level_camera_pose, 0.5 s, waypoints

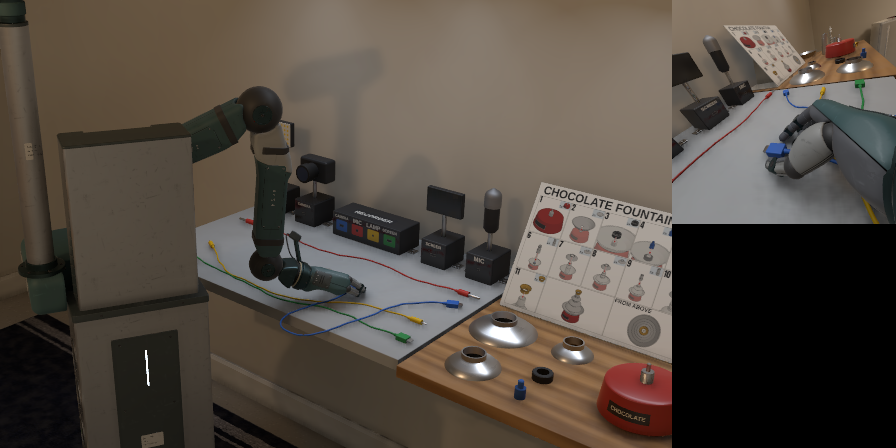R 50 934 1950, 49 53 69, 82 -1 -58, 19, tips 16 23 124, 15 71 126, 6 43 74. Base. Camera 946, 0 37 93, 100 -1 0
R513734737549553569582499442019t500500500i500500500m500500500 B500500500

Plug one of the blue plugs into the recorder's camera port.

R513734737550553568581499441007t500508500i500489500m499500500
